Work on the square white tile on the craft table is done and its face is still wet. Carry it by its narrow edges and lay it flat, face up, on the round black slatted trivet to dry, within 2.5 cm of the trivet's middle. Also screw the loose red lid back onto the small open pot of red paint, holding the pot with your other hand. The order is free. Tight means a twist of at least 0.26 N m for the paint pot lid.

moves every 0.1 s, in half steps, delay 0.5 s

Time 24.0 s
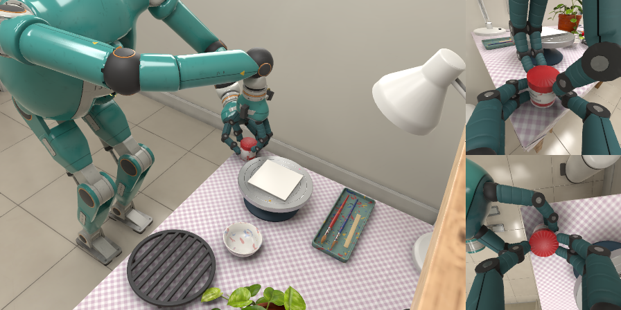C541 R524667451500600500560500420038t500472645i512528646m488526646e454605428 L524674454527535410404500471036t500526645i512473646m488474646e498666580

R501504502500538500500
R501504502500526500500
R500504500501514502500
R500504500501506502500
hold
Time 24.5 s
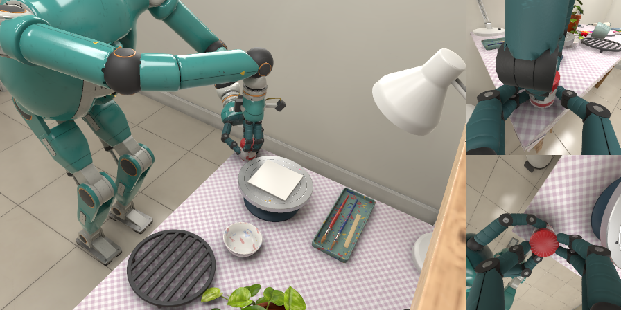C541 R524667452500600500505500400038t500472645i512528646m488526646e454605428 L524674454527534410404500471036t500525644i512472647m488472647e498666581

hold
R500502500t500515496i500488497m500489497
R500500500t500501500i500499500m500499500
Rt500499500i500501500m500501500
R500496500t500497500i500503500m500502500
R500484500t500497500i500504500m500503500
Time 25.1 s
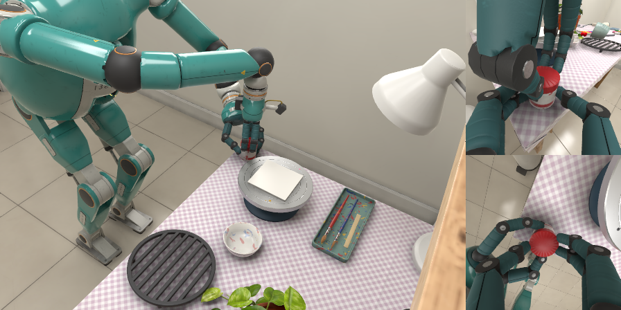C541 R524667452500600500493500400038t500472645i512528646m488526646e454604429 L524674454527534410404500472036t500525644i512472647m488472647e498665581

R499468498t500492500i500508500m500509500
R500452494500498500500t500485500i500515500m500517500 L500500500500498500500
R501442486500494500500t500478500i500522500m500523500
R504438473500488500500t500479500i500521500m500522500
R504442462500482500500
